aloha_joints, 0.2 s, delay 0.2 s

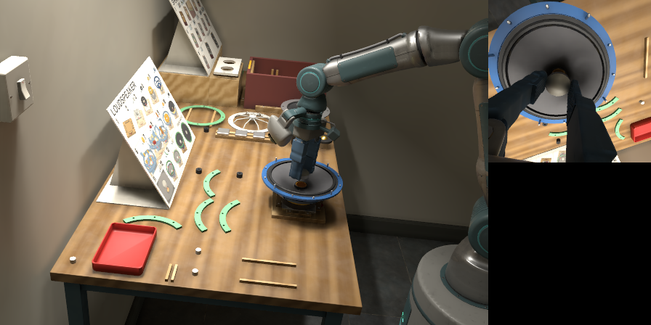R joints 1 13 106 7 60 10, 517 20 109, 2 11 -99, 25 96 11, 39. Torso joints 15. Base. Camera 185 1121 762, 35 -80 -49, -90 -44 8
[0.016, 0.235, 1.848, 0.129, 1.040, 0.178, 0.44, 0.015, 0.000, 0.000, 0.000]

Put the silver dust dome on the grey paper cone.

[0.016, 0.249, 1.884, 0.133, 0.990, 0.170, 0.38, 0.015, 0.000, 0.000, 0.000]
